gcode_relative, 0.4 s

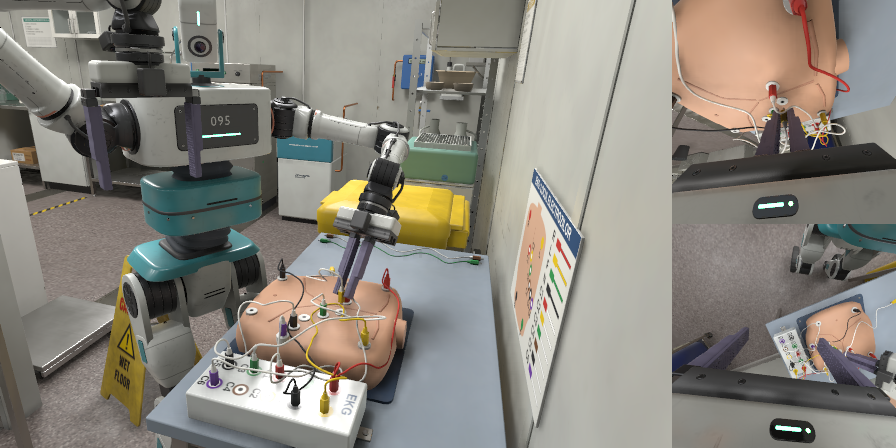R 370 -240 373, 0 0 -100, 0 100 0, 128. L 507 60 121, 15 -55 -82, 96 26 0, 14. Base. Camera 1048 -482 538, -68 65 -34, 68 73 3

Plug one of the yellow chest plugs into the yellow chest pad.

T2 G91 G1 X-0.8 Y-0.1 Z-9.3 A0.0 B0.0 C0.0 S0.0
